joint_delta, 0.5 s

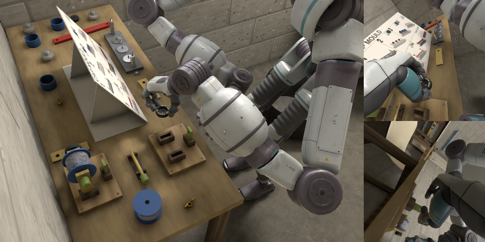R joints 93 13 -125 128 -50 -83 13, 453 206 67, 99 15 4, -16 99 2, 15, tips 24 33 134, 26 83 135, 9 54 93. L joints 58 45 -36 132 58 -79 5, 553 96 85, 0 0 -100, -58 81 1, 41, tips 22 -25 153, 29 -87 154, 7 -86 154. Torso joints 422. Base. Camera 780 831 933, -24 -60 -76, -94 34 3

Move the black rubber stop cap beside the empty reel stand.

R500500500500500500500499t500500500i500500500m500500500 L462465442496440534468485t501488498i500508499m500504499
